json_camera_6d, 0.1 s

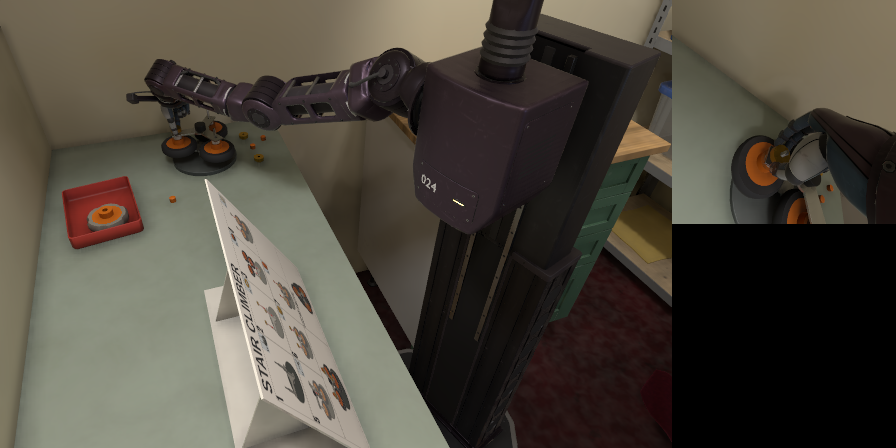R -413 -245 1258, -2 76 65, -21 -64 74, 19, tips 11 23 104, 20 54 105, 5 57 105, -8 33 49, -18 33 45. Base. Camera 746, 2 -76 -65
{"arm": {"position": [-0.413, -0.245, 1.258], "rotation": [-0.978, 0.117, -0.171, -0.206, -0.639, 0.741], "gripper": 0.019, "thumb": [0.011, 0.023, 0.104], "index": [0.020, 0.054, 0.105], "middle": [0.005, 0.057, 0.105], "ring": [-0.008, 0.033, 0.049], "little": [-0.018, 0.033, 0.045]}, "base": [0.000, 0.000, 0.000]}

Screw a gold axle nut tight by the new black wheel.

{"arm": {"position": [-0.412, -0.246, 1.259], "rotation": [-0.889, 0.283, -0.360, -0.458, -0.582, 0.672], "gripper": 0.025, "thumb": [0.012, 0.020, 0.104], "index": [0.020, 0.058, 0.105], "middle": [0.005, 0.060, 0.105], "ring": [-0.008, 0.033, 0.050], "little": [-0.018, 0.033, 0.046]}, "base": [0.000, 0.000, 0.000]}
